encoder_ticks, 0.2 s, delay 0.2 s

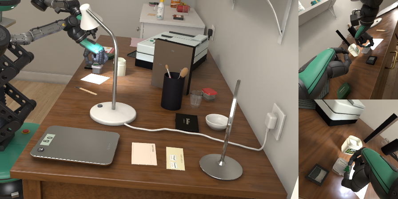R joints 37 39 -51 113 16 -73 59, 512 -109 36, 6 7 -100, 100 -2 6, 11, tips 18 28 107, 18 64 109, 6 43 69, -10 41 61, -21 40 56. L joints 19 54 -34 129 42 -38 10, 450 74 108, 28 -29 -91, -66 63 -41, 0, tips 33 -78 94, 29 -110 121, 6 -40 64, -10 -38 59, -22 -37 55. Torso joints 227. Base. Camera 703 -1548 529, 4 91 -41, 100 0 9
2474,2491,1473,3331,2230,1217,2716,11,18,28,107,18,64,109,6,43,69,-10,41,61,-21,40,56,2264,2657,1663,3515,2524,1619,2165,0,33,-78,94,29,-110,121,6,-40,64,-10,-38,59,-22,-37,55,227,0,0,2048

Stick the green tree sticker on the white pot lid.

2468,2482,1475,3334,2208,1193,2745,8,18,29,106,19,60,107,6,43,68,-10,41,62,-21,40,56,2264,2657,1663,3515,2524,1619,2165,0,32,-78,95,29,-110,122,6,-40,64,-10,-38,59,-22,-37,55,227,0,0,2048
